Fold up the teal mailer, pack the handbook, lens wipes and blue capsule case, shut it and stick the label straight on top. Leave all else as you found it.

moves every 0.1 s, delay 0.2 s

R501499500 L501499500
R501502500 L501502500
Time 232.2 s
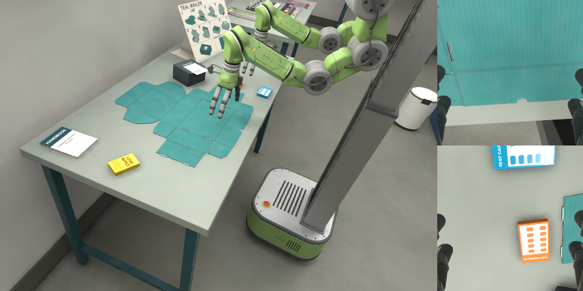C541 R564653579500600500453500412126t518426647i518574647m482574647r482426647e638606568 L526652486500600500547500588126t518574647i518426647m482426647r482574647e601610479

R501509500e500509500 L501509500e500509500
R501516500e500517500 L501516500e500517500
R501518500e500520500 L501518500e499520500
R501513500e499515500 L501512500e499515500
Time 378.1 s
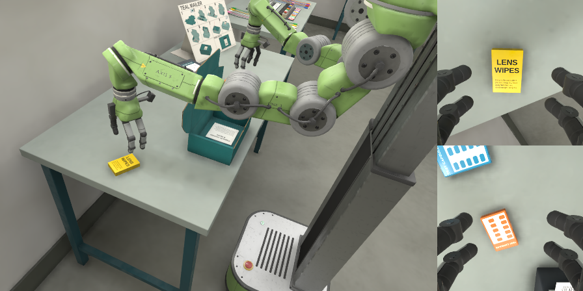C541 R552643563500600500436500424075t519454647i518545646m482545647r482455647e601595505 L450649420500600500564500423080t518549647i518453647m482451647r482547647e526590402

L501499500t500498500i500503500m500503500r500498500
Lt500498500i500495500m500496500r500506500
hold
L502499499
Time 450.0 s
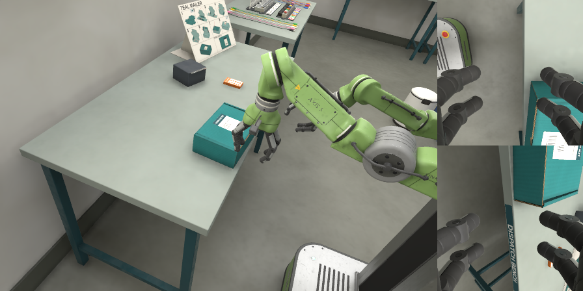C541 R591648468440574529433433533059t518462646i518538647m482538646r482462647e701614428 L541634403498600501410498543060t518538647i518462647m482462647r482538646e606595365

hold
hold
hold
hold
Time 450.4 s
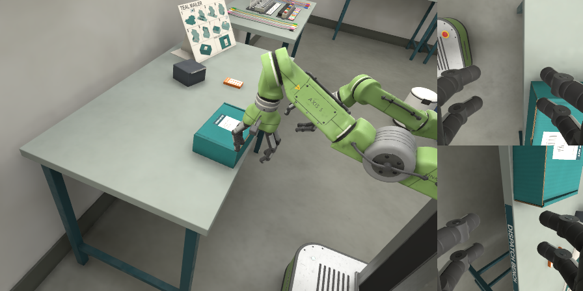C541 R591648468440574529433433533059t518462646i518538647m482538646r482462647e701614428 L542634403498600501410498543060t518538647i518462647m482462647r482538646e606595365

hold
hold
hold
hold
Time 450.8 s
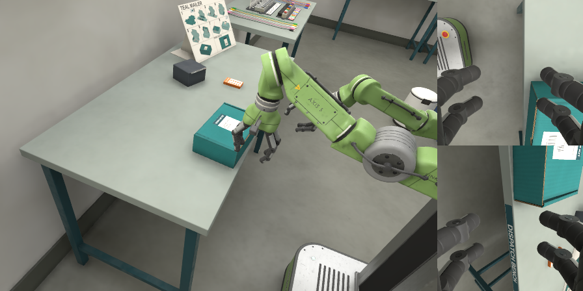C541 R591648468440574529433433533059t518462646i518538647m482538646r482462647e701614428 L542634403498600501410498543060t518538647i518462647m482462647r482538646e606595365

done
